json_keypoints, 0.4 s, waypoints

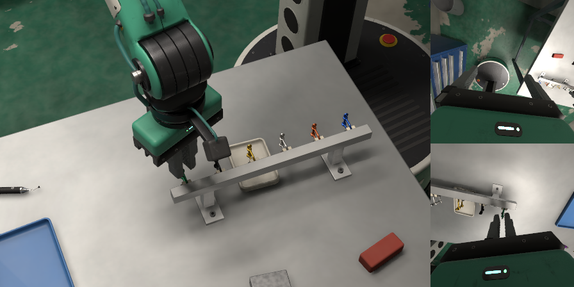R 381 -608 78, 0 0 -100, 26 -97 0, 11. L 574 -73 321, 0 0 -100, 0 -100 0, 110. Camera 884 -813 887, -52 26 -82, 47 88 -1
{"right": {"points": [381.4, -608.1, 198.1, 377.3, -593.0, 78.1, 385.5, -623.4, 78.1]}, "left": {"points": [574.2, -73.0, 441.0, 573.9, -137.8, 320.9, 573.8, -7.8, 321.2]}}

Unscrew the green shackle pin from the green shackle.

{"right": {"points": [381.1, -607.4, 198.6, 378.8, -598.2, 78.6, 384.0, -617.5, 78.7]}, "left": {"points": [573.8, -72.8, 441.3, 573.7, -137.7, 321.3, 573.6, -7.7, 321.4]}}
